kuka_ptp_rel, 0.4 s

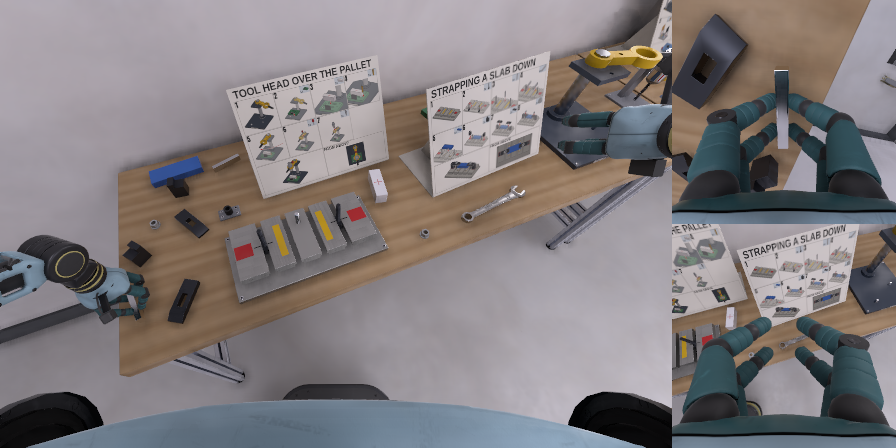R joints -28 71 41 127 66 -62 112, 498 -389 1187, 76 7 -64, 9 -100 0, 24, tips 19 -20 131, 19 20 131, -19 20 131, -19 -20 131. L joints 12 83 -51 99 75 -53 -38, 336 460 846, 0 0 -100, -57 82 0, 5, tips 19 9 130, 19 -12 130, -19 -12 131, -19 10 130. Torso joints 818. Base. Head 0 57. Camera 122 1 1505, 54 0 -84, 0 -100 0

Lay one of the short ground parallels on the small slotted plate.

R: PTP_REL {A1 0.02, A2 0.09, A3 -0.05, A4 -0.02, A5 0.00, A6 0.03, A7 0.07}
R: GRIP(23.9)
L: PTP_REL {A1 6.92, A2 -2.03, A3 5.29, A4 9.75, A5 -1.49, A6 -14.37, A7 6.11}
L: GRIP(0.0)
